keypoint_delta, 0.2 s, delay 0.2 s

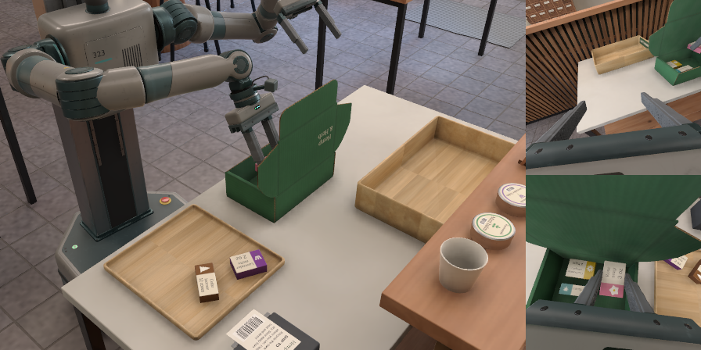R 21 815 1107, 36 88 -30, -65 0 -76, 49. L 173 719 1618, 54 57 -61, -78 7 -62, 128. Base. Camera 927, 0 61 80, 100 1 0

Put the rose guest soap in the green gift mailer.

R501571499495500494505500506 L500500500500500500500500500 B500500500
